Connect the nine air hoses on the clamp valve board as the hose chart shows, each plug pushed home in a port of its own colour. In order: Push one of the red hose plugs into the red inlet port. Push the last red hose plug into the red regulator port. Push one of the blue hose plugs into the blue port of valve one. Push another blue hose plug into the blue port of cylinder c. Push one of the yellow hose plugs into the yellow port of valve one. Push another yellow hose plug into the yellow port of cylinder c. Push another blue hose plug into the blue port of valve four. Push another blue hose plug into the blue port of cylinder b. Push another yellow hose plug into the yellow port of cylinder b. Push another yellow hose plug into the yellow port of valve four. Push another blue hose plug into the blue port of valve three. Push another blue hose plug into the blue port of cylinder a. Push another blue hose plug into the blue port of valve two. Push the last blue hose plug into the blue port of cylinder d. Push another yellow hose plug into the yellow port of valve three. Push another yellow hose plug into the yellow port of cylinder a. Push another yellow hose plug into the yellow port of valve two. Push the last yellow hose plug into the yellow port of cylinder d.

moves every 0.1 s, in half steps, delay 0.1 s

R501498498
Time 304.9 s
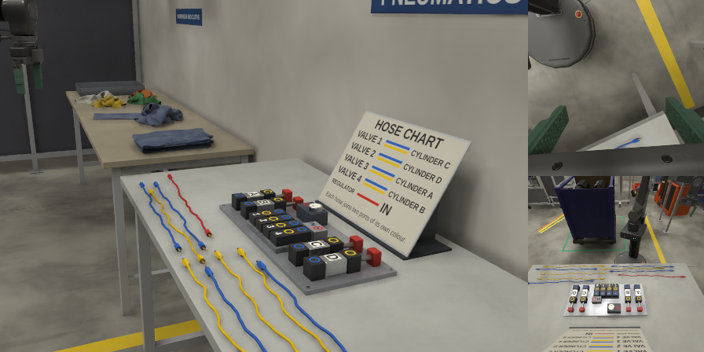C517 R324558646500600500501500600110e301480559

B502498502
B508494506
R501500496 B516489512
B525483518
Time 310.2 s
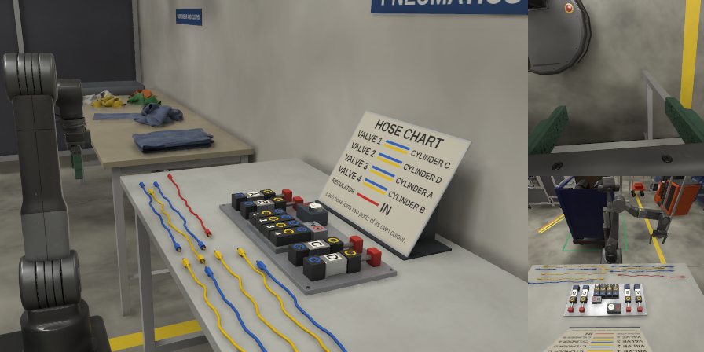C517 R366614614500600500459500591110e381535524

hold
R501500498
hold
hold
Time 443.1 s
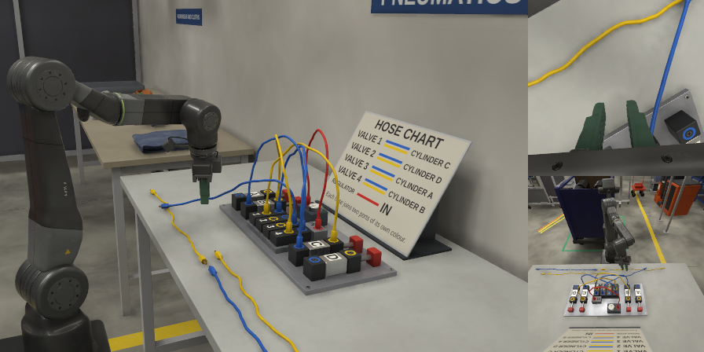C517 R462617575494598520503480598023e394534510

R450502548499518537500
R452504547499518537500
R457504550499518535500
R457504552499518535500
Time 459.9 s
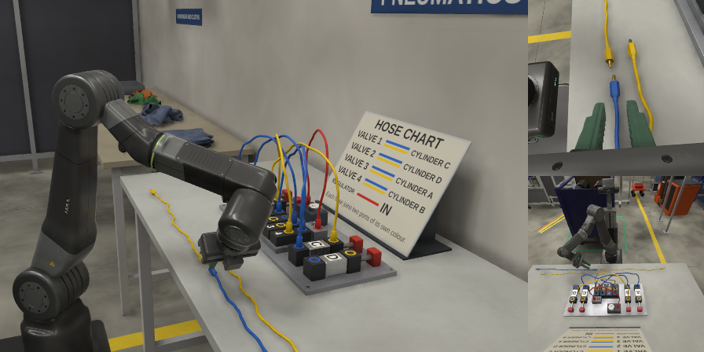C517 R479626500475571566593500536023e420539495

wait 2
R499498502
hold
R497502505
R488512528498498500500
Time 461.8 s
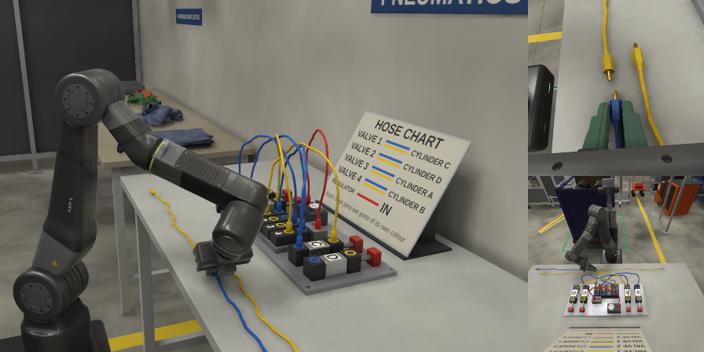C517 R475636510474571565593500537014e420539498

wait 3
R500482502497496497500
R503464505496492491500
R505456511493488481500
R508458516490482476500
R512464522489478472500
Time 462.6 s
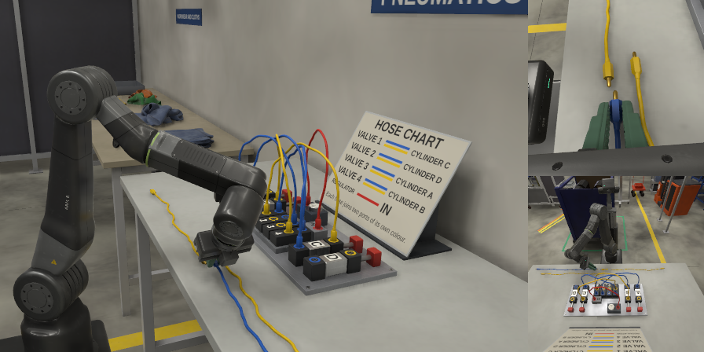C517 R476628512476576560589493544013e412536501

R516470529489478472500
R519474532489478472500
R523480533488478470500
R523484533488478470500
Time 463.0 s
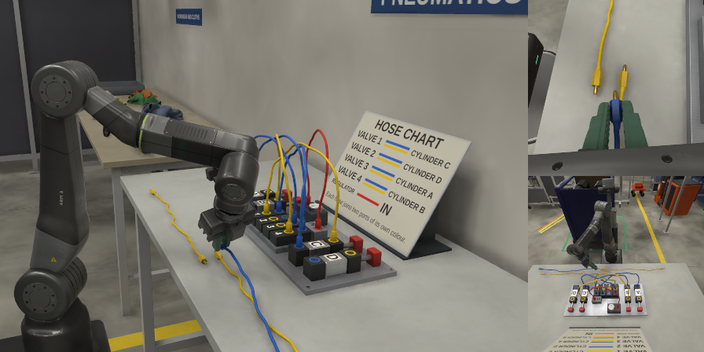C517 R480622518484585550577479560013e404535504

R523488535489478472500
R524490537489478472500
R524490537488478470500
R523492535488478470500
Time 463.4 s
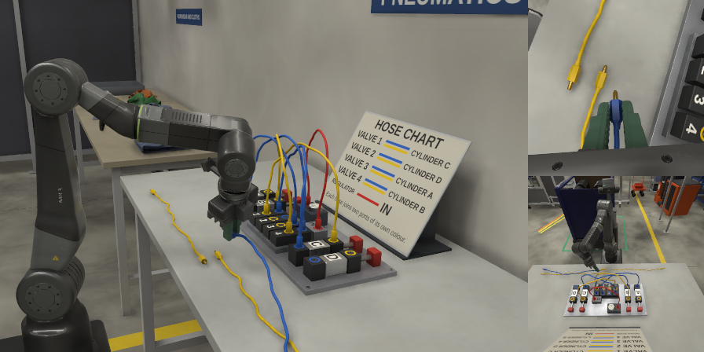C517 R486620526496592540560470574013e400534505

R523492535489478472500
R525492535489478472500
R526494537490478469500
R524494537490478469500
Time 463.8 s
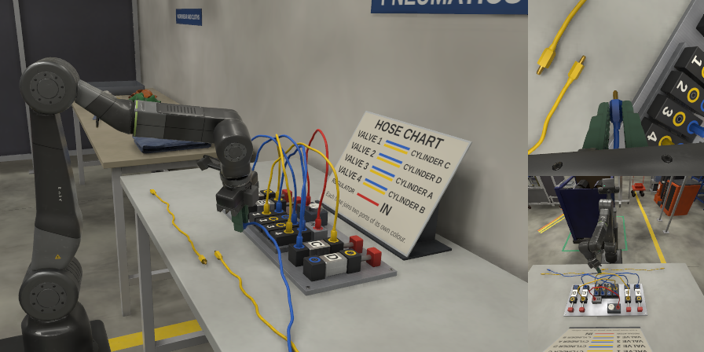C517 R491618534510594532539466586013e397534506

R523492535489478472500
R525492535489478472500
R525494535489480472500
R525494535488478470500
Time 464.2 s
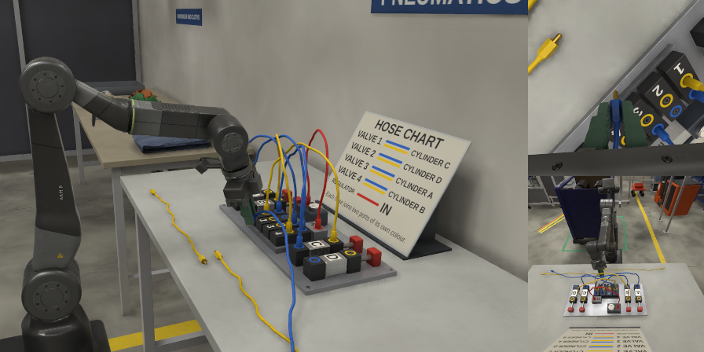C517 R497617542526593527517468593013e396534507

R525492535488478470500
R527492534489478472500
R527494534489478472500
R527494534490478469500
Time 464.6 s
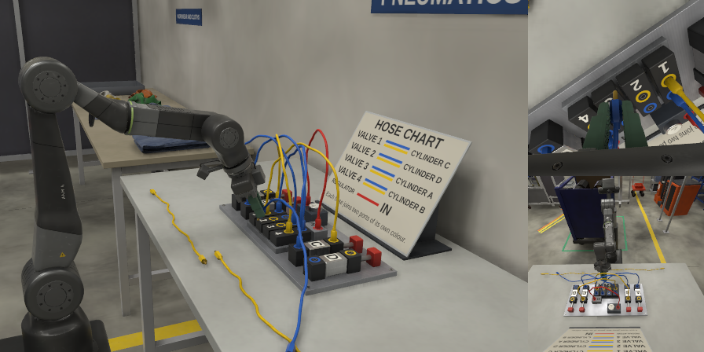C517 R503616550541588525495475597013e396534508

R527494532490478469500
R527496532489478472500
R529496532489478472500
R529498532488478470500
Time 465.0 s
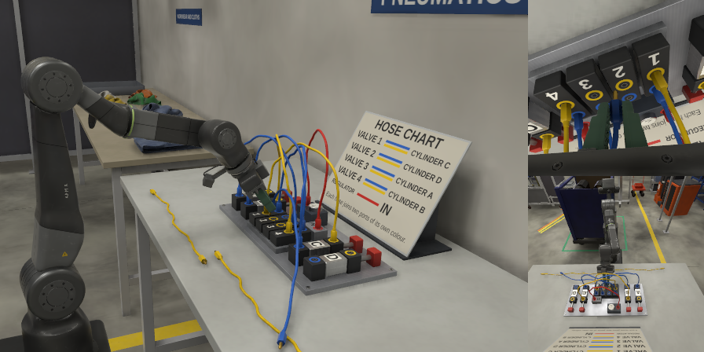C517 R509615557555579526474487596013e398534510

R530502530489480472500
R529508526493484479500
R526510520497490488500
R515508511499496494500
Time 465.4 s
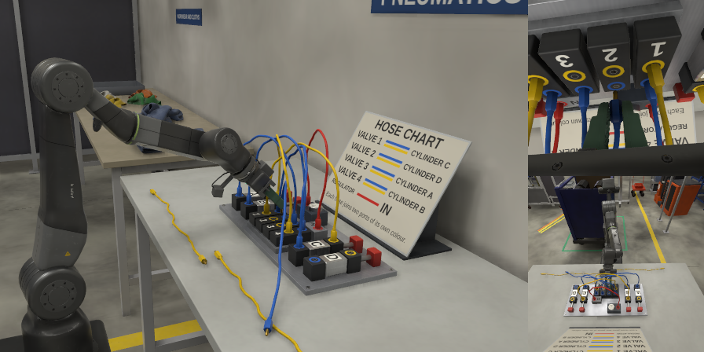C517 R516616563565571529460499592013e403535513

hold
hold
hold
hold
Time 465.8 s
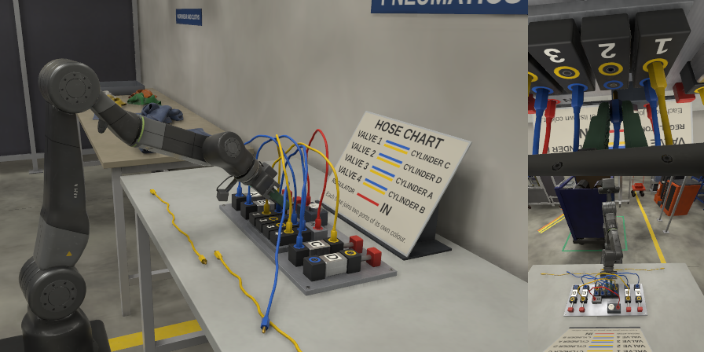C517 R517617564565570529459500591013e403535514

hold
R500498498
R501498496
hold
hold
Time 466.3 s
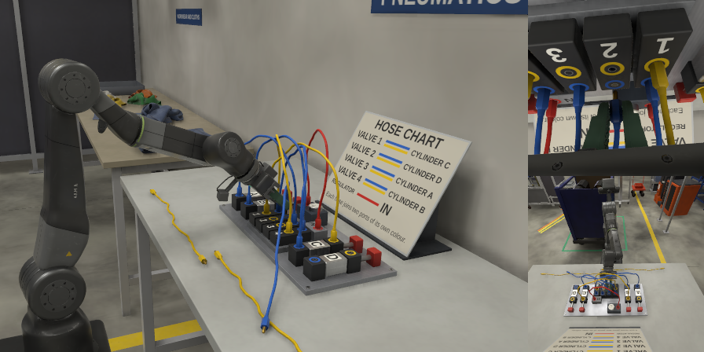C517 R517617564565570529459500591013e403535514

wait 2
R498504500498500500500
R498510500
R498514500
R498518500
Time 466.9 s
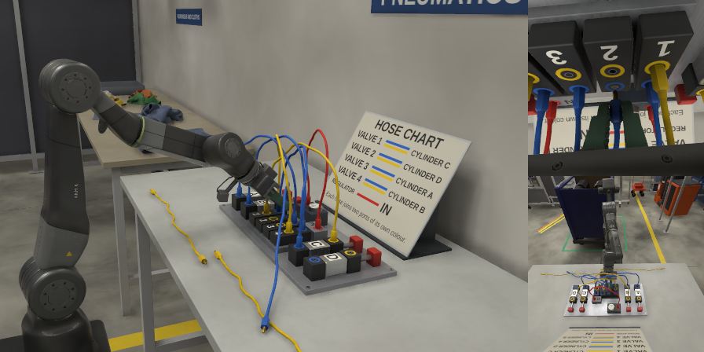C517 R517618564565570529459501591013e404536514

R500518498
R498518500
R498522500
R500524500498500500500
